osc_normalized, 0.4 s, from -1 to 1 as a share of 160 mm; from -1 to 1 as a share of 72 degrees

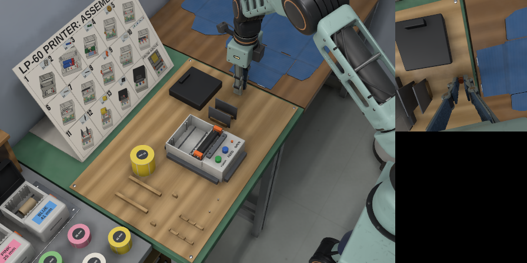R 541 -274 23, 0 0 -100, 5 -100 0, 15. Base. Camera 120 628 1093, 32 -52 -79, -85 -53 0

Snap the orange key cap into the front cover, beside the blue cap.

[-0.005, 0.011, 0.077, 0.000, 0.000, 0.000, 0.89, 0.000, 0.000, 0.000]
